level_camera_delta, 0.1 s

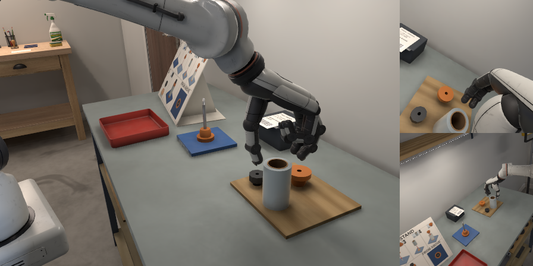R 144 315 590, 0 100 0, 97 0 26, 70, tips 22 21 176, 34 112 178, 9 113 177, -14 57 93, -30 55 85. Base. Camera 1271, -2 41 91, 100 6 0

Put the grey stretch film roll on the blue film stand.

R499522501500500500493t500500501i500499500m500500501r500500501l500501500 B500500500
